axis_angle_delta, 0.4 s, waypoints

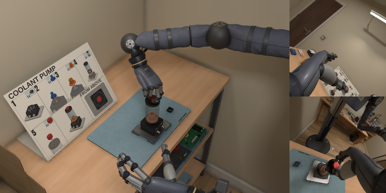R 595 -200 1040, 0 0 -100, -81 58 0, 19, tips 15 29 124, 24 63 125, 6 63 125, -10 41 58, -21 40 52. L 532 206 1227, 60 -79 11, -77 -61 -19, 96, tips 15 12 123, 21 -106 124, 4 -106 125, -13 -107 122, -28 -104 102. Camera 426 673 1860, 16 -72 -68, -97 -23 0

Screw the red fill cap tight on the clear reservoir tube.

right position: -0.1 -0.1 0.1; rotation: -0.01 0.00 -1.00 33.5; gripper: 0.3; thumb: 0.2 1.5 -0.4; index: -0.2 -0.8 -0.2; middle: 0.0 -0.6 -0.3; ring: -0.1 0.1 -0.2; little: 0.0 0.1 -0.1
left position: 0.0 0.0 0.0
